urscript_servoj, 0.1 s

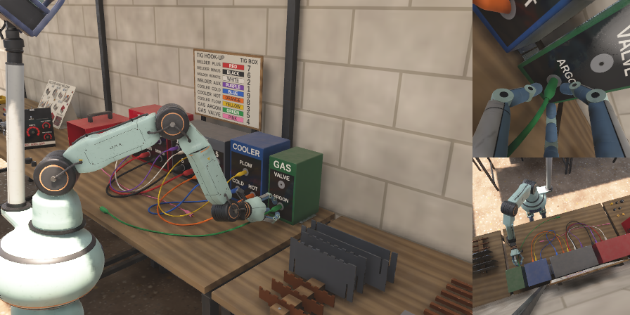R joints 35 55 97 -41 -59 78, 630 -299 66, 96 0 -29, 15 -87 48, 34, tips 0 -25 146, 21 12 146, -22 13 146. Torso joints 276. Base. Camera -507 -1253 782, 66 67 -33, 71 -70 1
servoj([0.6044, 0.9624, 1.6862, -0.7193, -1.0219, 1.3695])
rq_move(194)
set_thumb([0.000, -0.025, 0.146])
set_index([0.021, 0.012, 0.146])
set_middle([-0.022, 0.013, 0.146])
set_torso([0.276])
set_base([0.000, 0.000, 0.0000])

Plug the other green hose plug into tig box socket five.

servoj([0.6528, 0.8833, 1.8230, -0.7857, -1.0890, 1.3503])
rq_move(193)
set_index([0.021, 0.012, 0.147])
set_base([0.000, 0.000, 0.0006])
